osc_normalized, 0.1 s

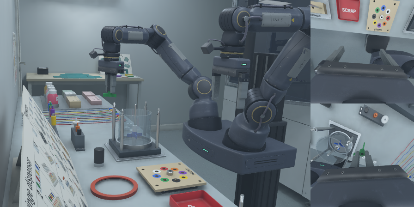R 514 -175 232, 1 0 -100, 46 -89 0, 16. L 307 342 282, 0 0 -100, 1 -100 0, 110. Base. Camera 838 1057 432, -39 -90 -19, -92 39 5

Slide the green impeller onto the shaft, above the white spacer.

[-0.071, 0.114, 0.037, -0.001, -0.005, 0.076, 1.00, 0.000, 0.000, 0.000, 0.000, 0.000, 0.000, -1.00, 0.000, 0.000, 0.000]
